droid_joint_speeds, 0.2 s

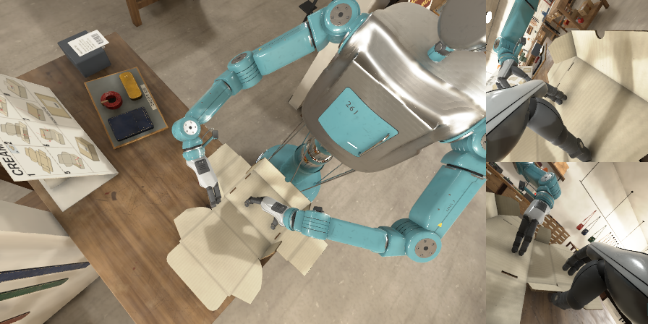R joints 52 28 -37 59 105 -61 -74, 592 -152 68, 16 44 -88, 31 83 47, 46, tips 14 16 124, 21 77 125, 4 77 125. L joints 59 23 -71 85 68 -51 -40, 502 7 14, 25 -1 -97, -4 100 -2, 96, tips 13 10 124, 21 -105 124, 4 -106 126. Torso joints 361. Base. Camera 722 -53 822, -35 -14 -93, -71 68 16

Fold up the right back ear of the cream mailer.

[0.19, 0.14, -0.52, 0.63, -0.43, 0.26, 0.91, 0.52, 0.000, 0.000, 0.000, 0.000, 0.000, 0.000, 0.000, 0.000, 0.000, 0.00, 0.00, 0.00, 0.00, 0.00, 0.00, 0.00, 0.00, 0.000, 0.000, 0.000, 0.000, 0.000, 0.000, 0.000, 0.000, 0.000, 0.000, 0.000, 0.000, 0.00]
